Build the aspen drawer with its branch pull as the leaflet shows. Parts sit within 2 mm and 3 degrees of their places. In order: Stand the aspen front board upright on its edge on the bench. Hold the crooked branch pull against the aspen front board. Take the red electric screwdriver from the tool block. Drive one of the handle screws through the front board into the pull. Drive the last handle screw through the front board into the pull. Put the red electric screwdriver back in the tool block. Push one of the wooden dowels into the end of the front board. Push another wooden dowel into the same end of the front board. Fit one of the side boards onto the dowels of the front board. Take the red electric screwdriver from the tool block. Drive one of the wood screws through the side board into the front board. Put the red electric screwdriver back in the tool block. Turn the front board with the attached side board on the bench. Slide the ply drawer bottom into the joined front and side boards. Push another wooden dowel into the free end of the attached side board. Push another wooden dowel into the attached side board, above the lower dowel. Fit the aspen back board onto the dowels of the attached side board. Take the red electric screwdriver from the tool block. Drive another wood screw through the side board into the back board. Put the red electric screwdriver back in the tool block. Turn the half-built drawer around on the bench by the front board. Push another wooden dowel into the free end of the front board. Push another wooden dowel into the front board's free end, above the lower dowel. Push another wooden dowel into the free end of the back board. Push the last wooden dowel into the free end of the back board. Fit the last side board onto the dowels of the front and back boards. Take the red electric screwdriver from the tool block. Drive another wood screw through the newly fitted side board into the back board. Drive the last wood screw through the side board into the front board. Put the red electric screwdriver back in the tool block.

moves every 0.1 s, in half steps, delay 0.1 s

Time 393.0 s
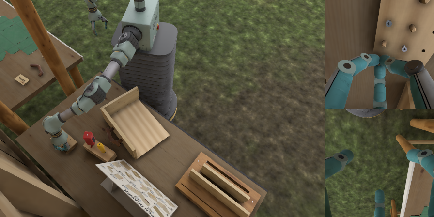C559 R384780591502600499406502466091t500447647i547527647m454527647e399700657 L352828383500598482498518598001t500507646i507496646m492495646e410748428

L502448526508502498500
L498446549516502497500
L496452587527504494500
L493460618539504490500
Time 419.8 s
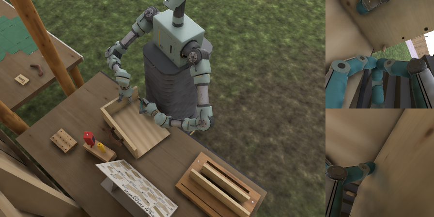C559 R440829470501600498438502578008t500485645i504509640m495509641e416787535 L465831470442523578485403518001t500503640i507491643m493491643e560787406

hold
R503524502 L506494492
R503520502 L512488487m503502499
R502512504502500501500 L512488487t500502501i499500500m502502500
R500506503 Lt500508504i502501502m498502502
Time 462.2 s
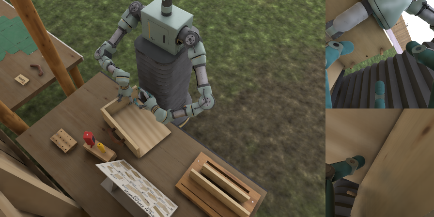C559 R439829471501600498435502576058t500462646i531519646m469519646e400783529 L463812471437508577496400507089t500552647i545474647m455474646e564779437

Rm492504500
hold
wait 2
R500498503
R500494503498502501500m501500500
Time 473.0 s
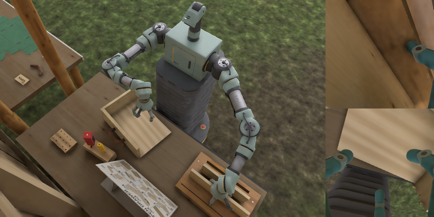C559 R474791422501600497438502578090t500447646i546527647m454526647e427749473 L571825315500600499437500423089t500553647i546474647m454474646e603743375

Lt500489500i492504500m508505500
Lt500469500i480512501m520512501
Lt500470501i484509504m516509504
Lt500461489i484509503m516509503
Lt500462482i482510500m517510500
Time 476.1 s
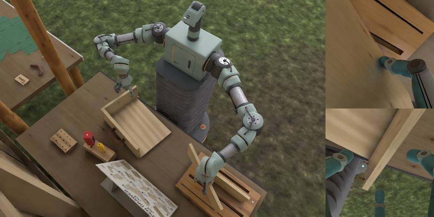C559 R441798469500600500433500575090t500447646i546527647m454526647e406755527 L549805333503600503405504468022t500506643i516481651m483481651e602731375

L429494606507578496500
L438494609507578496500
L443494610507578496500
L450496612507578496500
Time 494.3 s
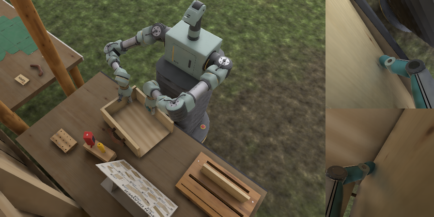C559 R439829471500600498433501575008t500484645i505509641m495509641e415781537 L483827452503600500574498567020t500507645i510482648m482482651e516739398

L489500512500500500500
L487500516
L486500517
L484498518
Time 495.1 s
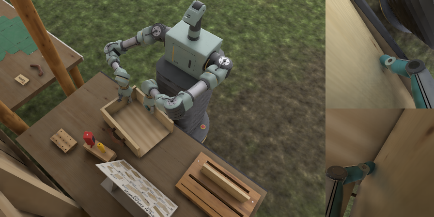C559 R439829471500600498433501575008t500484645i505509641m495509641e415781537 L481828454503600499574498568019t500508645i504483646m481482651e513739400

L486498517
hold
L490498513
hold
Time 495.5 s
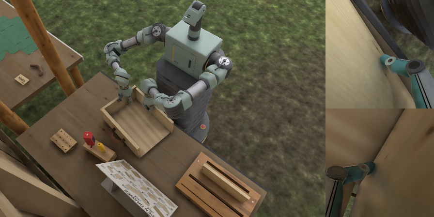C559 R439829471500600498433501575008t500484645i505509641m495509641e415781537 L480828455503600499574498568019t500508645i504483646m480482651e512740402

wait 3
L498498504500500500500
L498500501
L500500500
hold
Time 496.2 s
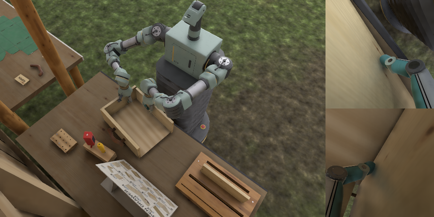C559 R439829471500600498433501575008t500484645i505509641m495509641e415781537 L480828456503600499574498568019t500508645i504483646m481482651e511740402

hold
R507524502
R506520501
R504514502
R503506500500500500500
R503502500
R503498500
hold
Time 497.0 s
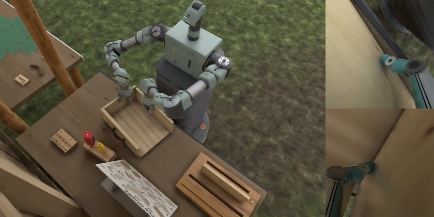C559 R439829471500600498433501574008t500484645i505509641m495509641e415780537 L480828455503600499574498568018t500508646i504483646m481483651e511740402

hold
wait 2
R503498500500500500500
hold
hold
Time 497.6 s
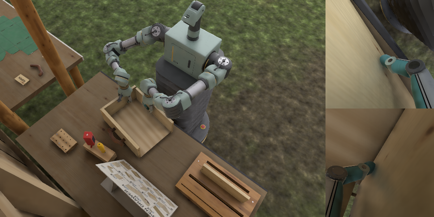C559 R439829471500600498433501574008t500484645i505509641m495509641e415780537 L479828456503600499574498568018t500508646i504483646m481483651e511739402

hold
R503498500
hold
Ri466474456
Ri467474456m533474455
Rt500531479i474479472m526479471 L503502500t500487493i500510499m504506499
Rt500510496i493493494m507493494 Lt500496498i500503500m501502500
Rt500499500i504500500m496500500 Lt500501500i501500500m499500500
Rt500498500i506501500m494501500 Lt500502500i502499500m498499500
Rt500497499i506501500m493501500 Lt500503500i504499500m496499499
Rt500496500i507502501m493502501 Lt500504500i505499500m496499499
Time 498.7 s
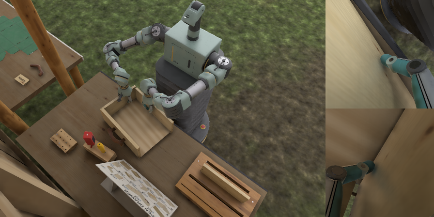C559 R439829471500600498433502574013t500482646i508510641m493510642e415780537 L479828456503600499574498568021t500511646i504482646m481482651e511740402

Rt500485501i518506504m481506504 Lt500515500i515499500m493500497
Rt500478501i530512504m470512504 Lt500522500i525498500m489499496
Rt500473501i531513504m469514504 Lt500527500i527496500m484496496
Rt500478500i524511502m477511501 Lt500527500i529492500m480492498
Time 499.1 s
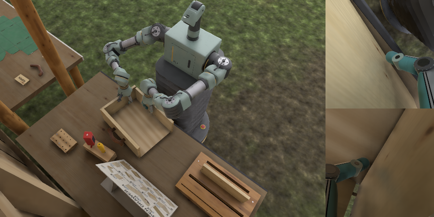C559 R439829471501600498433502574043t500469647i524515645m476516645e415780537 L479828456503600499574498568038t500524646i517481646m474481649e511740402

Ri512506501m488506500 Lt500521500m484492499
Ri505503500 Li512495500m490495500
hold
hold
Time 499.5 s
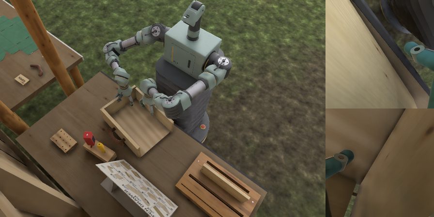C559 R439829471501600498433502574090t500448647i546526647m454526646e415780537 L479828456503600499574498568087t500551646i544474646m456474647e511740402

R503498500
Ri499500500m501500500 L502498499
R504492499501502502500 L502496499
R504482499 L500494497
R504466499 L500490497
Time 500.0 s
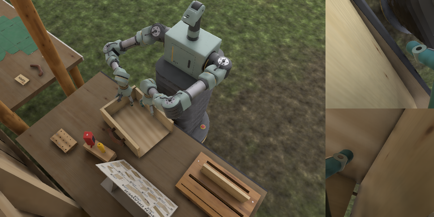C559 R439829471501600498433502575090t500447647i546526647m454526646e415780537 L479828455503600499574498568090t500553646i546473646m454473647e511740402

R503440500 L500480497
R501414502 L499464498
R501390502 L500438500
R501374502 L498412501
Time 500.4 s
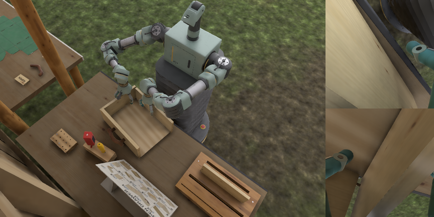C559 R439820471500600498434501575090t500447647i546526647m454526646e412775535 L479825455503600499574498568090t500553646i546473646m454473647e512738402

R495370494 L498388501
R485374482 L500374500
R469390460 L510372494
R455406443 L523376484
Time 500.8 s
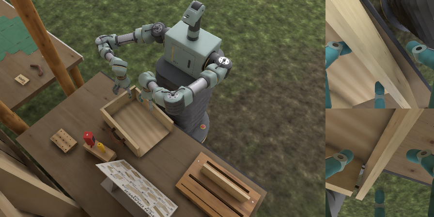C559 R437802470500600498434501575090t500447647i546526647m454526646e407760532 L478810455503600499574498568090t500553646i546473646m454473647e513728401

R454430439 L544392466
R459450448 L560410453
R475470466 L563434450
L556452458
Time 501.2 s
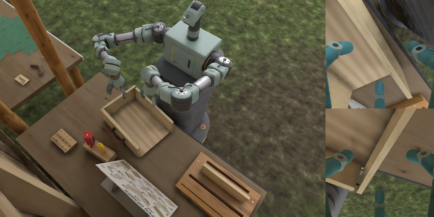C559 R430792461500600499434501575090t500447647i546526647m454526646e405751525 L484794450503600499574498568090t500553646i546473646m454473647e520715397

L538472474
hold
hold
hold
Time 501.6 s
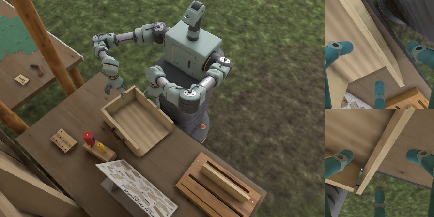C559 R429791460500600499434501575090t500447647i546526647m454526646e405750524 L489790446503600499574498568090t500553646i546473646m454473647e528710393

hold
hold
B500499501
B497491509
B494478522
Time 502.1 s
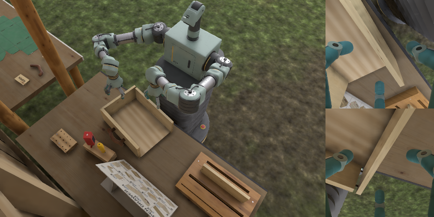C559 R429791460500600499434501575090t500447647i546526647m454526646e405750524 L489790446503600499574498568090t500553646i546473646m454473647e528710393

B490463537
B487451548
B485444555
B485443557
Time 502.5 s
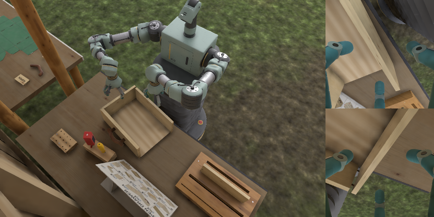C559 R427790460500600499427501569090t500447647i546526647m454526646e396750522 L488790451503600500567498574090t500553646i546473646m454473647e530710402

R502498499 B486447554
B488455546
B492468533
B496483517
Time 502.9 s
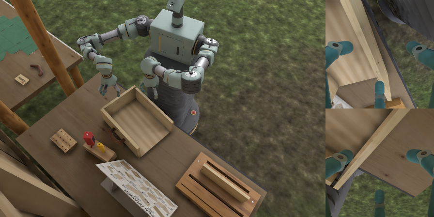C559 R420791462501600498418501557090t500447647i546526647m454526646e382750517 L482789462504600500556498583090t500553646i546473646m454473647e533710419

hold
hold
hold
hold
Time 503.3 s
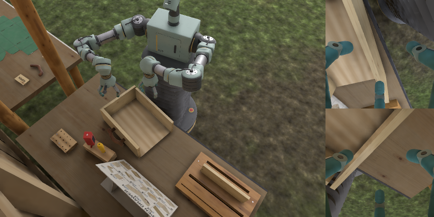C559 R420791460500600499416501555090t500447647i546526647m454526646e380750515 L481790463503600500553498585090t500553646i546473646m454473647e533710422

hold
hold
hold
hold
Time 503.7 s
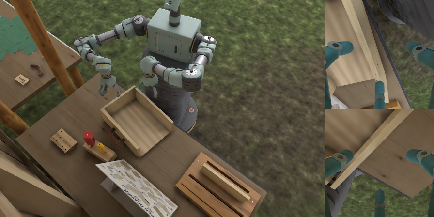C559 R419791461501600499416501555090t500447647i546526647m454526646e379750516 L481790463503600500553498585090t500553646i546473646m454473647e532710422

hold
hold
hold
hold
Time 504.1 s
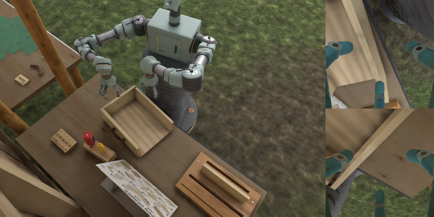C559 R420791461500600499416501555090t500447647i546526647m454526646e379750516 L481790463503600500553498585090t500553646i546473646m454473647e532710422

R494500496495506504500
R487502491489514509500
R471506480480528518500
R456508472470538527500
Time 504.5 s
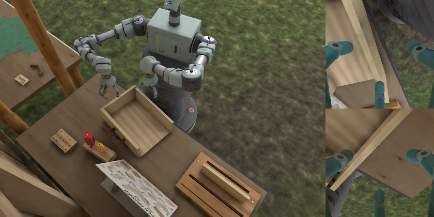C559 R419791460499600497417501556090t500447647i546526647m454526646e379750516 L481790463503600500553498585090t500553646i546473646m454473647e532710422

R444510464460546534500
R437510458453550537500
R434510456447550538500
R433506454442546537500
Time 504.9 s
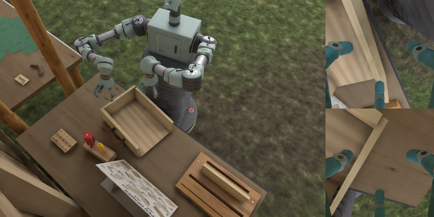C559 R411793455482597482431501572090t500447647i546526647m454526646e379753519 L481790463503600500553498585090t500553646i546473646m454473647e532710422

R433502454440542536500
R434498456436538538500
R435494455433532537500
R435490455430526539500
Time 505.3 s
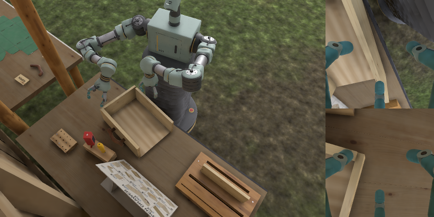C559 R399794447459583462448513585090t500447647i546526647m454526646e380760522 L481790463503600500553498585090t500553646i546473646m454473647e532710422

R437486454430520539500
R437484454429512541500
R442480454430504543500
R445478452430496545500
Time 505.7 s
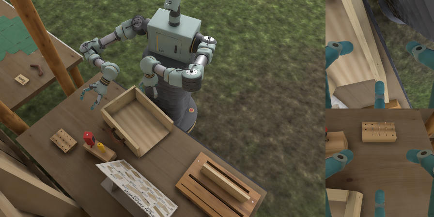C559 R389792440439556444455534583090t500447647i546526647m454526646e381769527 L481790463503600500553498585090t500553646i546473646m454473647e532710422

R455476450434484548500
R464478446438472548500
R476482443445460549500
R487488442454448549500
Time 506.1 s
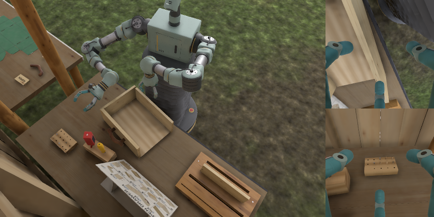C559 R380789432433519428443548566090t500447647i546526647m454526646e382773533 L481790463503600500553498585090t500553646i546473646m454473647e532710422

R501496440466440546500
R513504441477434546500
R524514441487430543500
R532524441498428543500
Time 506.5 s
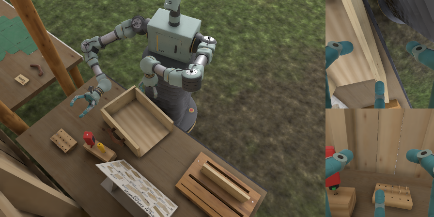C559 R379787422454488412418543537090t500447647i546526647m454526646e380771536 L481790463503600500553498585090t500553646i546473646m454473647e532710422

R541536441507428543500
R546544442516430545500e499470445
R548552445523436546500e501464431
R545556449525442546500
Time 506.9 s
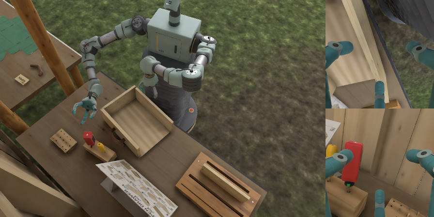C559 R385791413492482402403523504090t500447647i546526647m454526646e380769532 L481790463503600500553498585090t500553646i546473646m454473647e532710422

R538550458525454539500
R530538469521464532500
R520522482
hold
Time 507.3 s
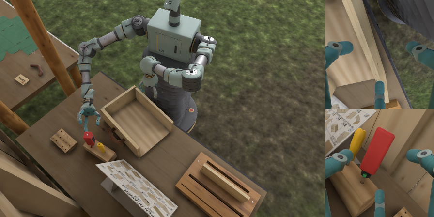C559 R391800406521495402402503479090t500447647i546526647m454526646e381763522 L481790463503600500553498585090t500553646i546473646m454473647e532710422

hold
hold
hold
hold
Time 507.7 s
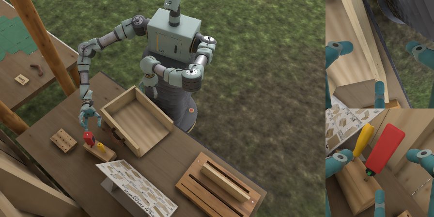C559 R393802404526499403403500474090t500447647i546526647m454526646e381762520 L481790463503600500553498585090t500553646i546473646m454473647e532710422

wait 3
R505494502
hold
hold
R503496501
hold
hold
Rt500512500i511506500m489506500
Rt500519500i514508501m489506502
Ri515509500m490506502
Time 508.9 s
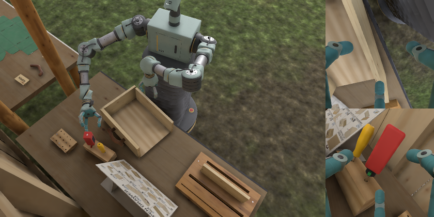C559 R393801404526499403403500474091t500449647i547527647m453527647e381762520 L481790463503600500553498585090t500553646i546473646m454473647e532710422

Ri513508499m491505501
Ri512507498m491506500
Ri511507498m490506499
Ri510506497m490506498
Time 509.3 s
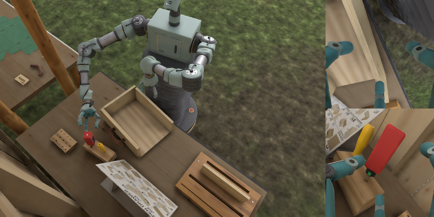C559 R393801404526499403403500474104t500466647i565538647m439535648e381762520 L481790463503600500553498585090t500553646i546473646m454473647e532710422

Ri507504498
Rm496502499
hold
hold
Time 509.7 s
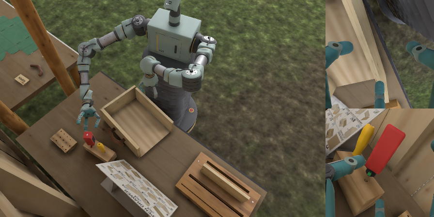C559 R393801404526499403403500474120t500466647i576544644m429541646e381762520 L481790463503600500553498585090t500553646i546473646m454473647e532710422

R507496490501500502500
R512498479
R518498459
R523498444500502500500
R524496432500502500500
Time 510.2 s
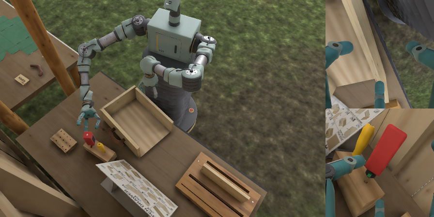C559 R394802402526500403403499474120t500466647i576544644m429541646e382762517 L481790463503600500553498585090t500553646i546473646m454473647e532710422

R524496432
R519496441
R516496453
R512496468
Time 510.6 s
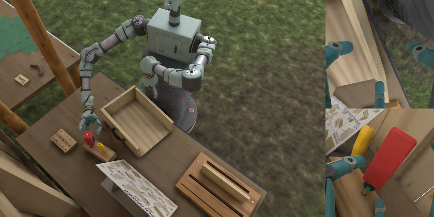C559 R397802392525500403403500475120t500466647i576544644m429541646e386764509 L481790463503600500553498585090t500553646i546473646m454473647e532710422

R509496481
R507496490
R505496496
hold
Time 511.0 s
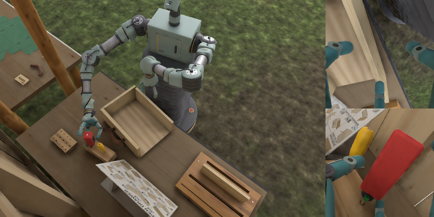C559 R398802387525500403403500475120t500466647i576544644m429541646e389764505 L481790463503600500553498585090t500553646i546473646m454473647e532710422

hold
hold
Rt500510500i494496503m506496500
Rt500526499i488493504m514492503
Rt500536488i472484508m532482506
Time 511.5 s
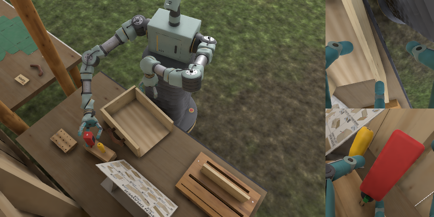C559 R398802387525500403403500475117t500468647i575543644m430540647e389764504 L481790463503600500553498585090t500553646i546473646m454473647e532710422

Rt500538479i468482507m530483504
Rt500511499i469481505m528484502
Rt500526485i470478504m530479498
Rt500536470i471478504m528478498
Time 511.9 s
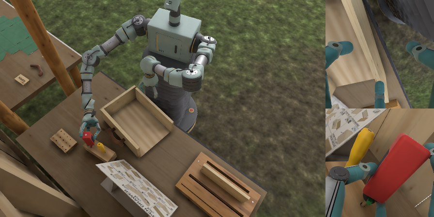C559 R398801387525500403403500475085t500488645i565541648m448534651e389764504 L481790463503600500553498585090t500553646i546473646m454473647e532710422

Rt500539467i472481504m523481499
Rt500537469i472478504m522479498
Rt500533473i472473505m522476499
Ri473471505m522474499
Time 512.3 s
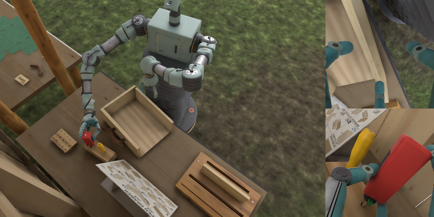C559 R399801387525500403403500475083t500491644i564545647m450535651e389764504 L481790463503600500553498585090t500553646i546473646m454473647e532710422

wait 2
R497496503
R497492503
R497484503
R497474503
R499460503
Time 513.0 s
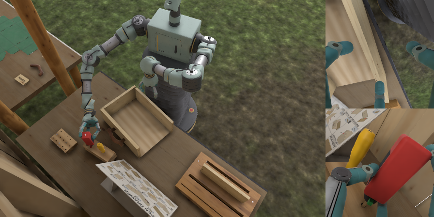C559 R398801387525500403403500475083t500491644i564544647m450536651e389764504 L481790463503600500553498585090t500553646i546473646m454473647e532710422

R503444501
R505432502
R505422502
R505418502
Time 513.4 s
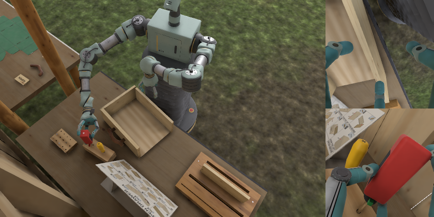C559 R398794387525500403403500475083t500491644i564544647m450536651e387761506 L481790463503600500553498585090t500553646i546473646m454473647e532710422

R503418501
R496422502498504501500
R482430504496508500500
R452446506489522501500e492506517
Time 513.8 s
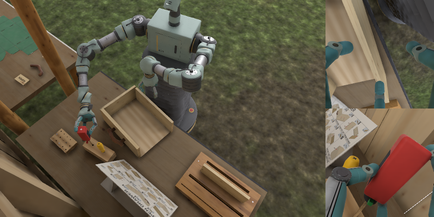C559 R397783387524500403403500476083t500491644i564544647m450536651e384754509 L481790463503600500553498585090t500553646i546473646m454473647e532710422

R421466510485536500500e497530521
R389486513483552501500e503552525
R369502516486562502500e507556516
R358514521495568502500
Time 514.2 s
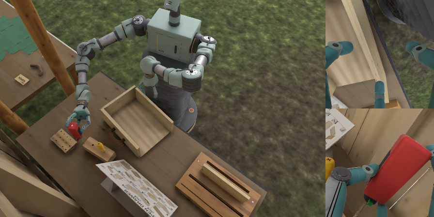C559 R385778388506493400400499494083t500491644i564544647m450536651e382756512 L481790463503600500553498585090t500553646i546473646m454473647e532710422

R358524526503570503500
R373532525511564504500
R394536524514556502500
R427536518513540500500
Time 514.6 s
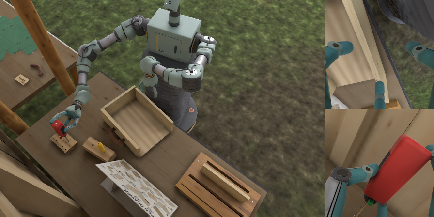C559 R363782391473493404404498527083t500491644i564544647m450536651e383762515 L481790463503600500553498585090t500553646i546473646m454473647e532710422

R457532513509524500500
R481526507
R495518504
R501510502501502502500
